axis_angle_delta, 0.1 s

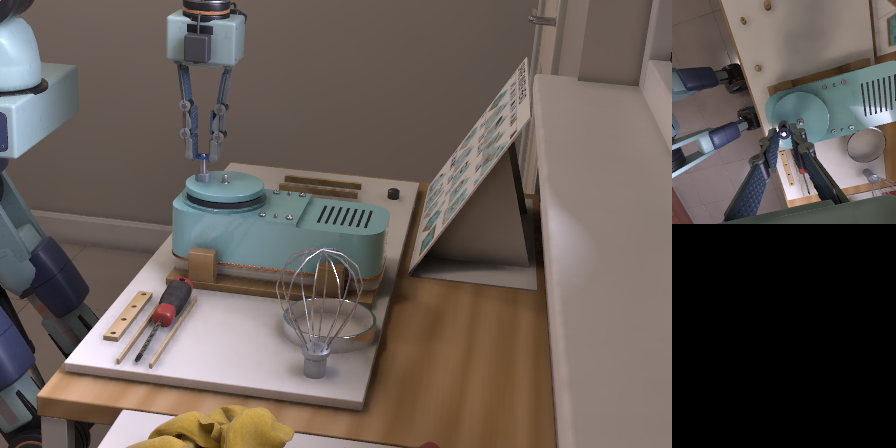R 363 -80 917, 0 0 -100, 100 -4 0, 20. Base. Camera 685 -1514 1366, -8 93 -35, 99 11 6

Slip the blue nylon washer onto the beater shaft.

position: 0.0 0.0 -0.4; gripper: 1.5
base: 0.0 0.0 0.0
